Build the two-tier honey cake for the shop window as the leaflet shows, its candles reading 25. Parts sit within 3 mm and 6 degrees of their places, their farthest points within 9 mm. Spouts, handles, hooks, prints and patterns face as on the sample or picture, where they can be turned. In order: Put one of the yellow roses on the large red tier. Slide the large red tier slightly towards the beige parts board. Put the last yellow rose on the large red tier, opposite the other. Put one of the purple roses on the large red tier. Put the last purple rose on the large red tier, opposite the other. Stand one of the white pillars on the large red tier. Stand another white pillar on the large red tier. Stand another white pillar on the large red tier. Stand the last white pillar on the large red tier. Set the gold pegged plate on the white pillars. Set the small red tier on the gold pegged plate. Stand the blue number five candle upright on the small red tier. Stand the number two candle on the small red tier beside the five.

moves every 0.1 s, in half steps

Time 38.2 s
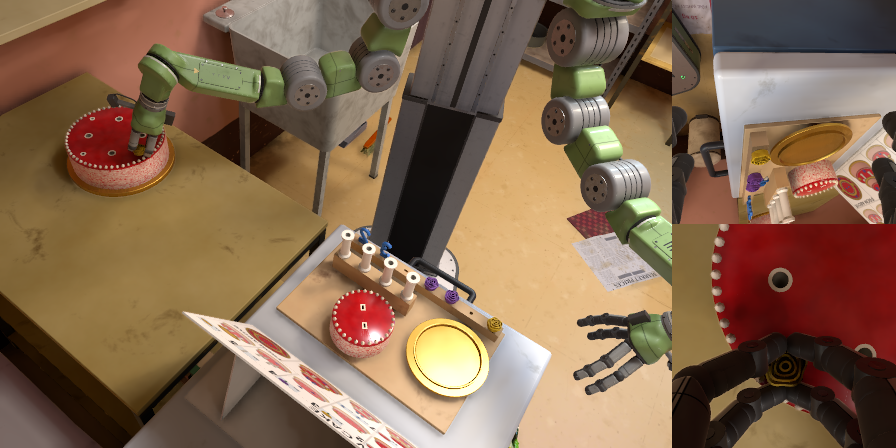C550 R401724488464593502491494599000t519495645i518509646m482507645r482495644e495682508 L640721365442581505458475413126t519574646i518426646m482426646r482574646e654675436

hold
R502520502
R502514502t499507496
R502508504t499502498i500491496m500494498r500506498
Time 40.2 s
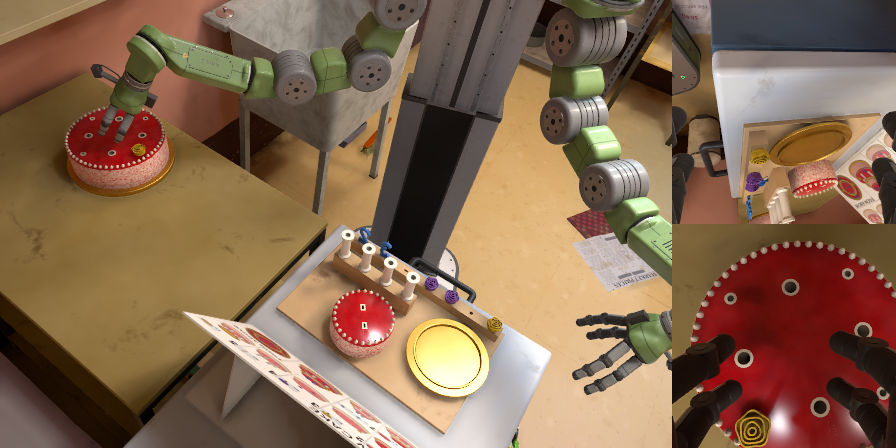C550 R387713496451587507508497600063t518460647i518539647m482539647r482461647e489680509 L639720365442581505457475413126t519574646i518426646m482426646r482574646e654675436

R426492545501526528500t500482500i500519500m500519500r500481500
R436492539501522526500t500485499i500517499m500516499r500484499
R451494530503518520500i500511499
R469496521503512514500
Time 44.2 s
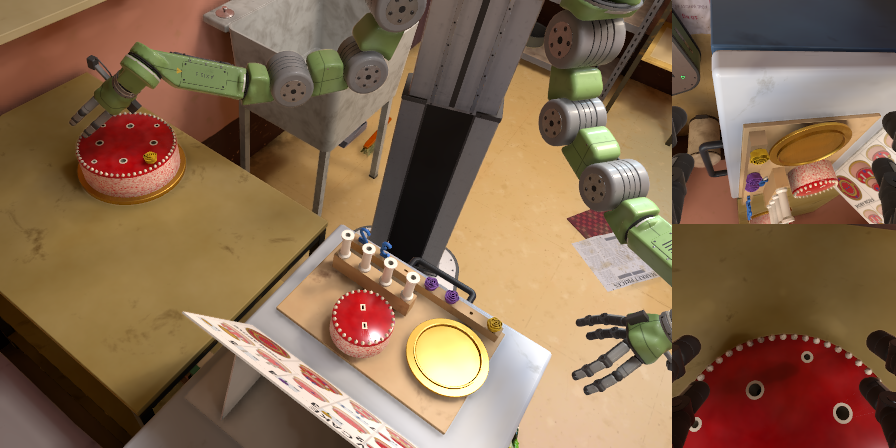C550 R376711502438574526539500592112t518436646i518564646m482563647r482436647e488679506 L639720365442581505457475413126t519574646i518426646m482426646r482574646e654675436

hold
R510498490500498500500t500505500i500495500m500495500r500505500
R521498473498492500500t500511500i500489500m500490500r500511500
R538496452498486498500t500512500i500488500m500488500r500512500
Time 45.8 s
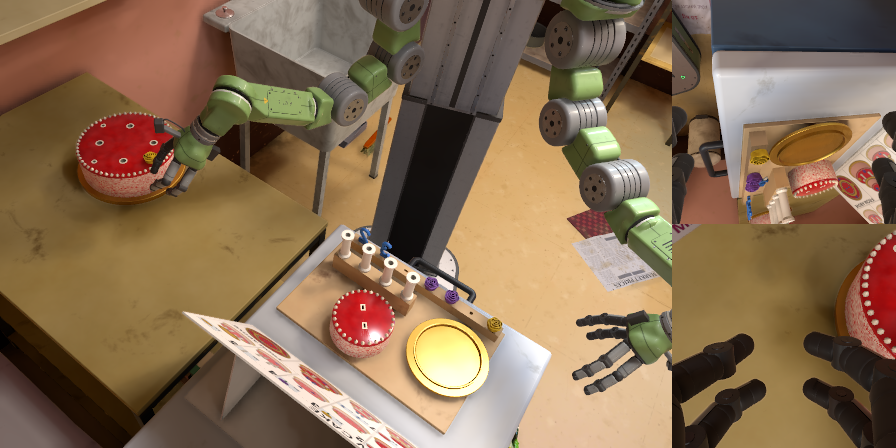C550 R428708446440579486477500597031t518474646i518521647m482521647r482479647e519687503 L639720365442581505457475413126t519574646i518426646m482426646r482574646e654675436

R597496426500468494500t500501499i500493498m500493498r500507498
R599496428502468494500t500501500i500498500m500498500r500502500
R601496429502466494500t500501500m500499500r500501500
R603496433502466494500t500506500i500495499m500495499r500505499
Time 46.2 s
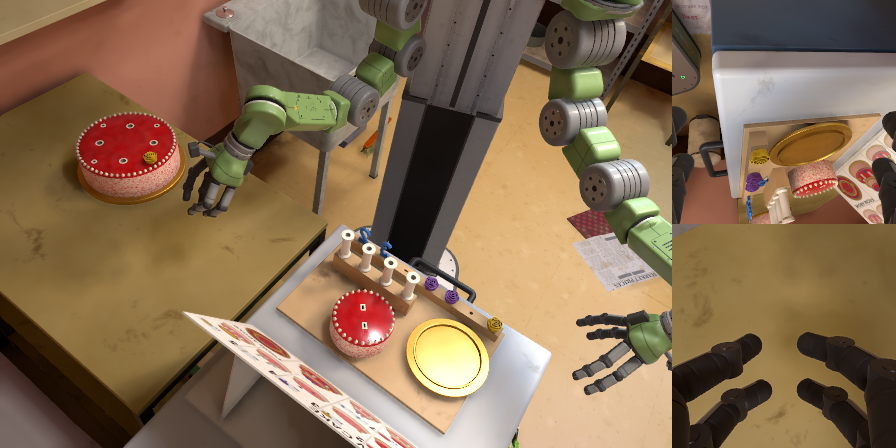C550 R446708433447581475458500591023t518478646i518517646m482517646r482483646e526687503 L639720365442581505457475413126t519574646i518426646m482426646r482574646e654675436

R605496435502466494500t500501500i500501500m500501500r500499500
R607496437502466494500t500501500i500499500m500499500r500501500
R608496441502466494500i500503501m500503501r500497501
R610494445502468494500
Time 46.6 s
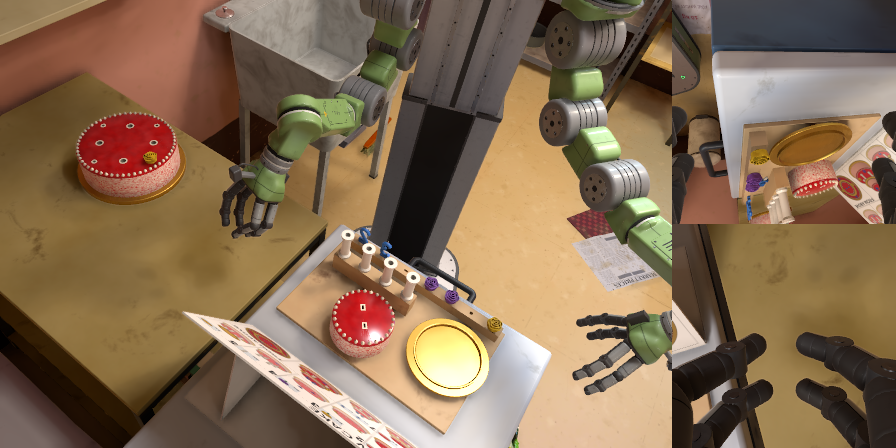C550 R471707418458583464436500576019t518481646i518516646m482516646r482484646e531687502 L639721365442581505457475413126t519574646i518426646m482426646r482574646e654675436

R612494447504468494500e518486491 Le500502498
R612496451504466496500
R612496453504466496500m500501500
R614496457504466494500
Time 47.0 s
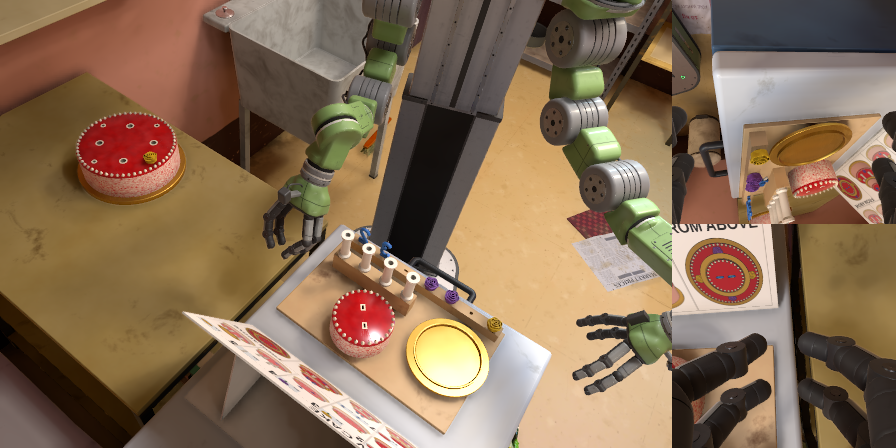C550 R495706407469585458420500560020t518481646i518518646m482517647r482482647e534685501 L640721365442581505457475413126t519574646i518426646m482426646r482574646e654676436

R614494459504468496500
R616494463506468496500
R619494465506466496500e519498471
R619496469504466496500e519498471
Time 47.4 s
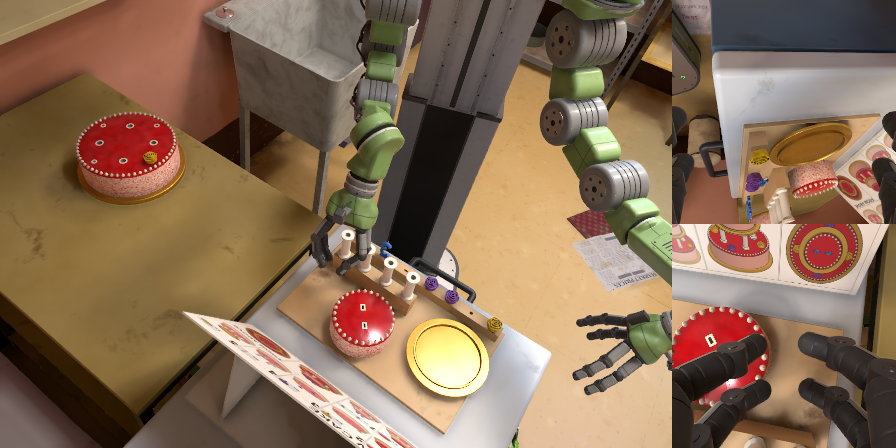C550 R520705399481588456408500539020t518481646i518518646m482518647r482482647e538683496 L640720365442581505457475413126t519574646i518426646m482426646r482574646e654676436

R619498473506468496500e523494471
R619494477506468498500e525488469
R619498479506468498500
R619500481506468498500
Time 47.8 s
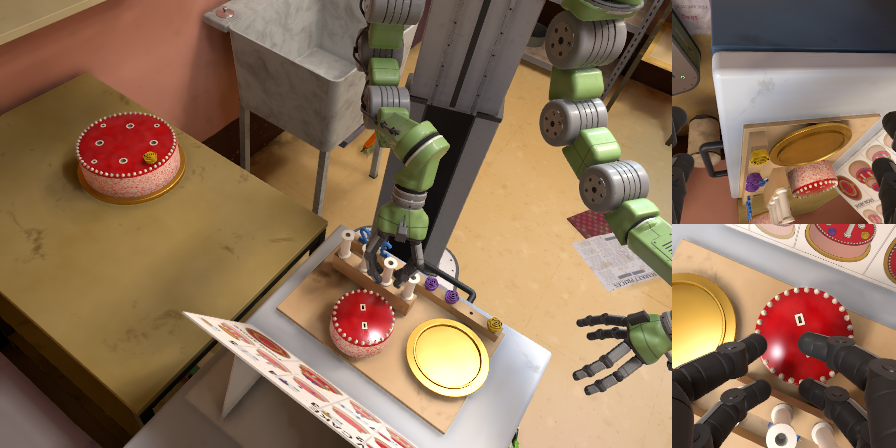C550 R543705394491590457402499520020t518481646i518518646m482518647r482482647e543681490 L640721365442581505457475413126t519574646i518426646m482426646r482574646e654676436

R621498483506470498500
R622498487506470498500
R620502491504468498500
R618512493504470498500
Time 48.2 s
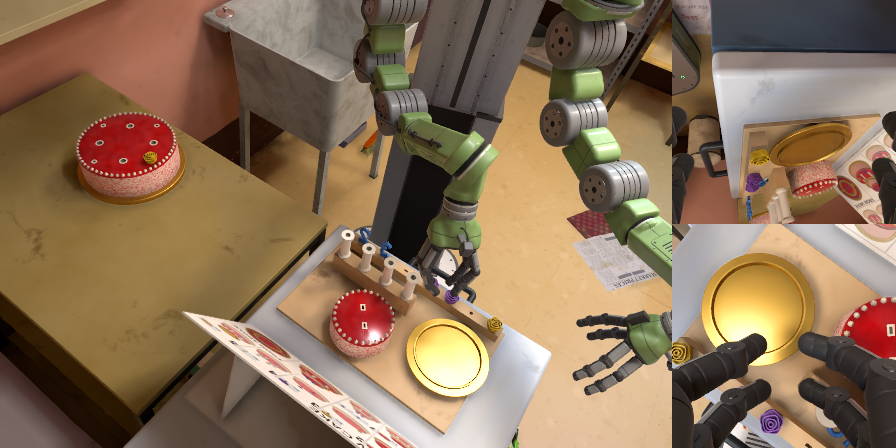C550 R572705390501592461400499495020t518481646i518518646m482518647r482482647e551678483 L640721365442581505457475413126t519574646i518426646m482426646r482574646e654676436

R616526495506472500500
R612542497506472500500
R604556499504474500500
R582566500502480500500
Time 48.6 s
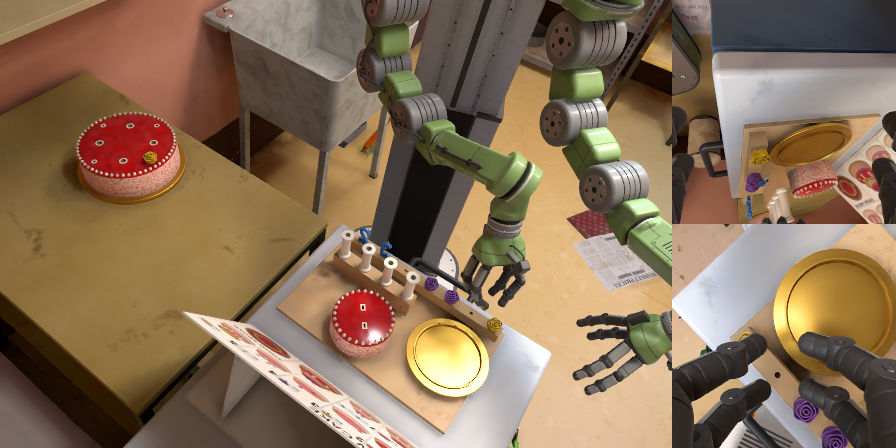C550 R596714389508594466403499476020t518481646i518518646m482518647r482482647e560677478 L640721365442581505457475413126t519574646i518426646m482426646r482574646e654676436

R558568501502486498500
R532558503500492498500
R510542502
R498524502
